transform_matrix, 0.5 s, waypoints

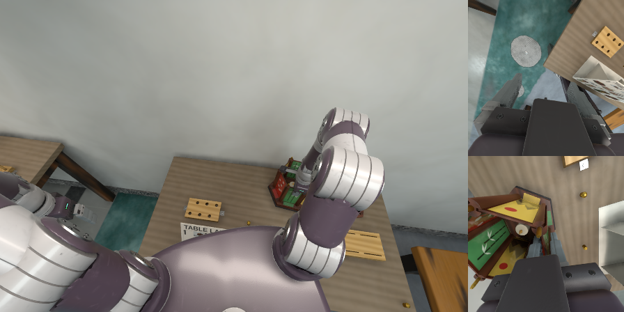R 324 -368 178, 1 -1 -100, -89 46 -1, 20. L 280 419 406, -1 -1 -100, 0 -100 1, 94. Base. Camera 12 -15 1015, 55 -12 -83, -21 -98 0
right matrix: -0.463 -0.887 0.009 0.324 -0.887 0.462 -0.011 -0.368 0.005 -0.013 -1.000 0.178; gripper: 0.020
left matrix: 1.000 -0.001 -0.009 0.280 -0.001 -1.000 -0.005 0.419 -0.009 0.005 -1.000 0.406; gripper: 0.094
base: 0.000 0.000 0.000

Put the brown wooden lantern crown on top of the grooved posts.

right matrix: -0.411 -0.912 0.010 0.325 -0.912 0.411 -0.012 -0.377 0.007 -0.014 -1.000 0.239
left matrix: 1.000 -0.001 -0.008 0.280 -0.001 -1.000 -0.006 0.419 -0.008 0.006 -1.000 0.406
